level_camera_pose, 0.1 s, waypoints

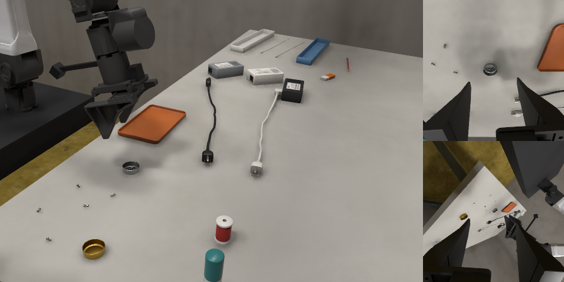R -379 317 364, 28 59 75, -43 -63 65, 75. L -172 390 739, 28 95 -9, 25 2 97, 75. Camera 483, 3 49 87, 100 -7 0
R405579341528559575457437565075 L457598435528595491525502597075

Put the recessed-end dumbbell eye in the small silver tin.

L456597435528596492525501597075
